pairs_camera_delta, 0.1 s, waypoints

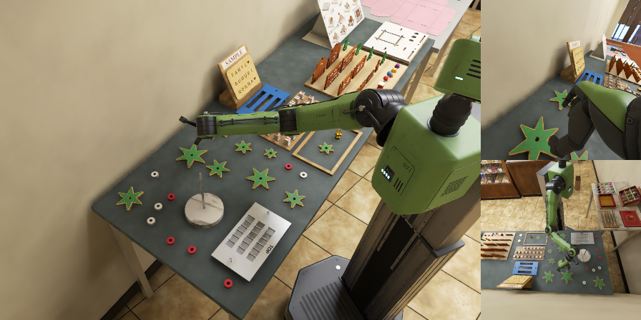R -151 -94 1446, -35 50 79, 38 -70 60, 43, tips 15 7 119, 15 86 120, 6 44 74, -10 41 66. Base. Camera 1159, 1 -65 -76

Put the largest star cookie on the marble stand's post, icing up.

position x=+0 y=+1 z=+0 rotation rx=-0.1 ry=-0.3 rz=-0.3 grip=+1 thumb thumb_x=+0 thumb_y=+0 thumb_z=+0 index index_x=+0 index_y=+0 index_z=+0 middle middle_x=+0 middle_y=+0 middle_z=+0 ring ring_x=+0 ring_y=+0 ring_z=+0 | base forward=+0 left=+0 turn_left=+0.1
